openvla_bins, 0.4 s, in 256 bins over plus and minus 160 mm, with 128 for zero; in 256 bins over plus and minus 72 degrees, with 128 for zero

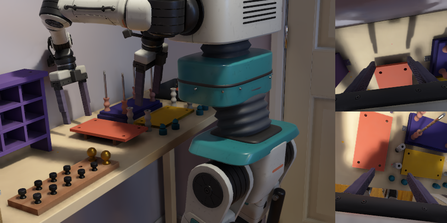R -64 -52 1446, -10 85 51, 49 -40 77, 94. L -307 17 1533, 17 96 21, 52 -27 81, 94. Base. Camera 510, -4 -96 -29

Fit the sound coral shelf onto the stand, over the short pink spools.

116 183 90 117 130 129 187 128 128 128 128 128 128 187 128 128 128
